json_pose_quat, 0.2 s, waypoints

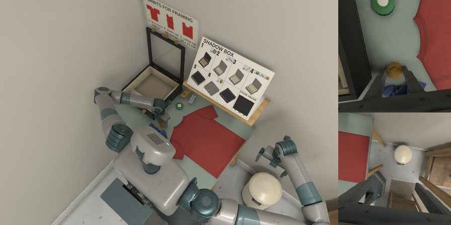R 480 -376 279, 0 0 -100, 1 -100 0, 128. L 420 343 15, 0 0 -100, -1 -100 0, 50. Base. Camera -76 -301 1565, 33 37 -87, 63 -77 -9
{"right": {"position": [0.480, -0.376, 0.279], "rotation": [0.001, 1.000, 0.006, -0.001], "gripper": 0.128}, "left": {"position": [0.420, 0.343, 0.015], "rotation": [0.001, 1.000, -0.005, 0.000], "gripper": 0.050}, "base": [0.000, 0.000, 0.000]}

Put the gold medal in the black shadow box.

{"left": {"position": [0.421, 0.343, 0.032], "rotation": [0.001, 1.000, -0.005, 0.001], "gripper": 0.040}}
